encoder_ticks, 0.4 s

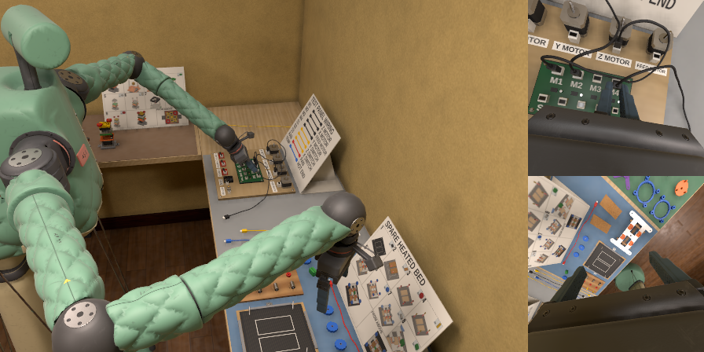R joints 98 75 -90 97 -87 97 -117, 729 -595 434, 0 0 -100, -65 -76 0, 110. L joints 60 71 -91 109 35 -43 63, 738 458 64, 58 -1 -81, -1 -100 1, 14. Torso joints 813. Base. Camera 423 -1307 1246, 17 81 -56, 98 -19 2
3159,2896,1024,3156,1057,3148,718,110,2730,2852,1013,3286,2449,1559,2765,14,813,0,0,2048

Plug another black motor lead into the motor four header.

3159,2897,1024,3156,1057,3148,719,110,2722,2833,1017,3262,2439,1565,2766,0,813,0,0,2048
